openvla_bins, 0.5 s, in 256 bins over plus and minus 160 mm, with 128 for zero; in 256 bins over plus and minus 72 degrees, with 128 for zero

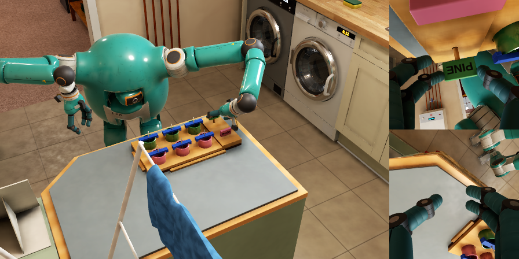R -429 -11 1592, 7 74 67, 39 -64 66, 31, tips 0 -25 146, 12 24 147, -12 23 147. L 96 -57 1735, -40 17 90, -91 7 -41, 52, tips 0 40 146, 12 -37 146, -12 -20 146. Base. Camera 1120, -2 -78 -62

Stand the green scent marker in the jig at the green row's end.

128 128 128 128 128 128 65 128 128 128 128 128 128 128 128 128 128 135 133 128 128 128 74 128 128 128 128 128 128 128 128 128 128 128 128
